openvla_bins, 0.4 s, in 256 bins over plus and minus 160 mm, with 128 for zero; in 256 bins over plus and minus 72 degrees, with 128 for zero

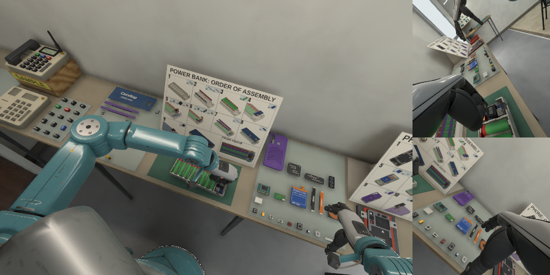R 351 261 579, -5 51 86, 33 -80 50, 96, tips 15 -12 123, 21 106 124, 4 106 125. L 61 160 731, -5 52 85, -100 -10 0, 0, tips 24 -47 82, 17 -53 126, 6 -44 76. Base. Camera 1620, 5 -52 -86

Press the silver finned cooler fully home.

128 128 128 128 128 128 255 128 128 128 128 128 128 128 128 128 122 132 128 127 127 108 0 126 130 126 129 131 128 128 128 127 128 128 128
